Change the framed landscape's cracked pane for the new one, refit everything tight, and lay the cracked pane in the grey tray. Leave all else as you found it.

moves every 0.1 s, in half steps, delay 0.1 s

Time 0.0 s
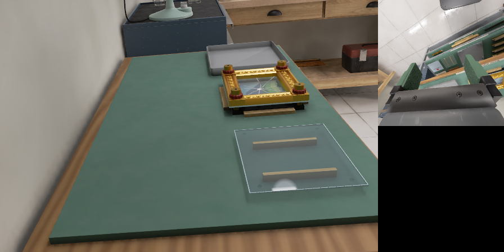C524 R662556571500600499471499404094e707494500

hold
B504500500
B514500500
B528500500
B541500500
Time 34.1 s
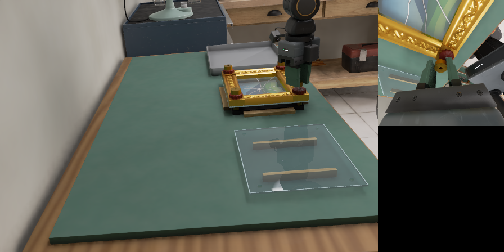C524 R565589497500600500591500541025e638496506

R492500485499600499500
R492500488497600500500
R491500487499600501500
R492498485500600500500
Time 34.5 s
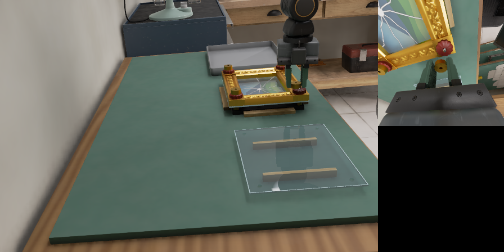C524 R563589494500600499594500467025e637496505

R492500485499600499500
R492500488497600500500
R492498488499600501500
R492498485500600500500
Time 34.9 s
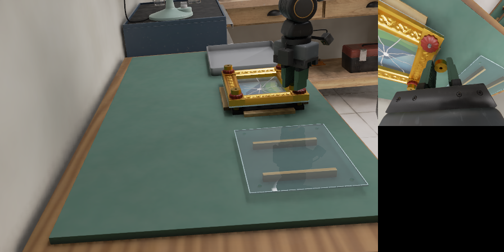C524 R561589491500600499546500411025e635497504

R492500485499600499500
R491500487497598500500
R491498487497598500500
R492498488499600499500
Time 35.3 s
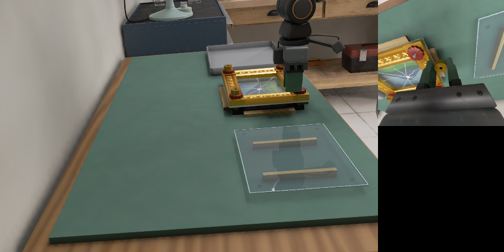C524 R560589488500600499472499404025e633498503

R492500488500600500500
R492500485500598500500
R492500485497600500500
R492502488497596500500
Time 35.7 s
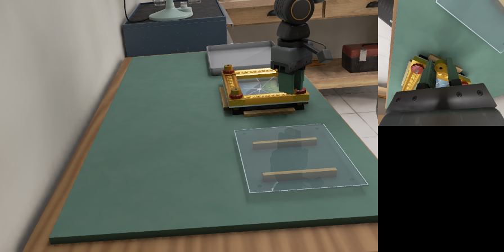C524 R558589485500600499414500449025e631498502

R494512490500584500500
R495528491500566500500
R495550494500540500500
R497564497500518500500
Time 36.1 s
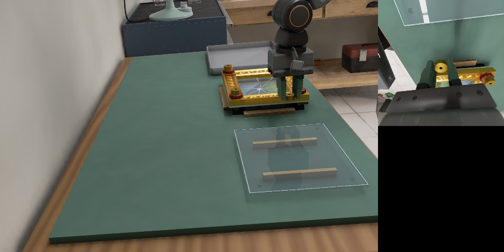C524 R557595483500600500400500497025e627500501

R500560500
R501548501
R500530500
R500514500
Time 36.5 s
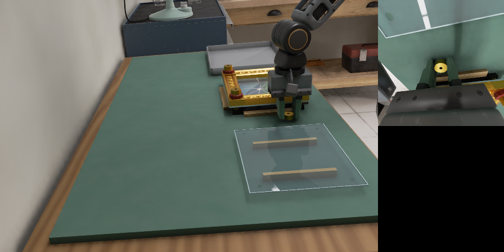C524 R557606483500600500400500500025e622503499

hold
R500500500500502500518
hold
hold
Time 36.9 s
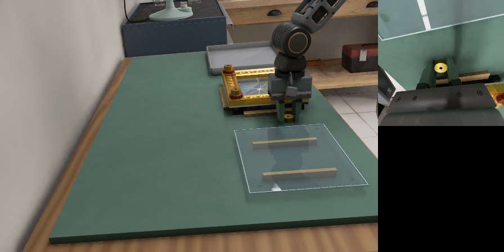C524 R557606483500600500400500500027e621503499

hold
hold
hold
hold
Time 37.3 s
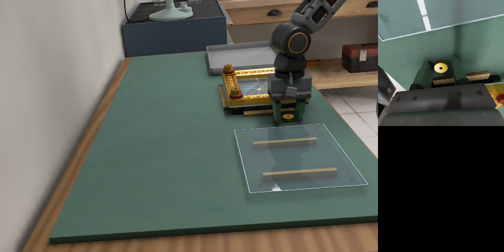C524 R557606483500600500400500500043e621503499

hold
R501486501
R501470501
R500446500
R499428501500502500500
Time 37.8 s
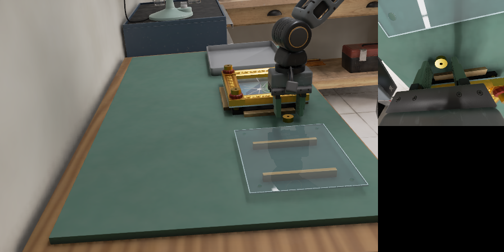C524 R557600483500600500400500500043e625501500

R490428506500514500500
R474440515500532500500
R452464527499556499500
R435484539499578499500
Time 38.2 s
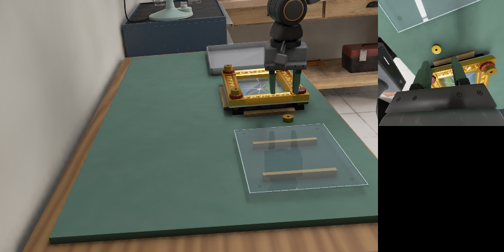C524 R551587486500600499403500525043e626501502

R427496544500588500500
R424498547500592500500
R425502545500592500500
R428504543500586500500
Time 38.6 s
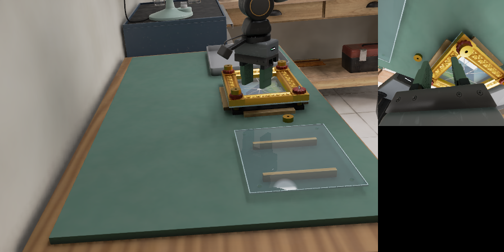C524 R532587497501600500448501585043e614508504

R447510531500564500500
R468516518500540503500
R484520509500520503500
R496520504
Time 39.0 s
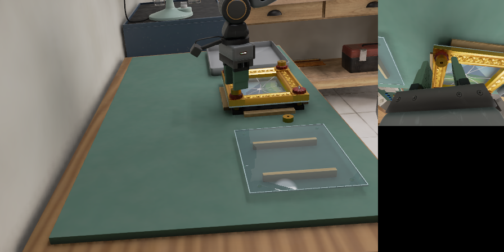C524 R526590501500600499472501596043e607513506

R500518500
R501512499500500500500
hold
hold
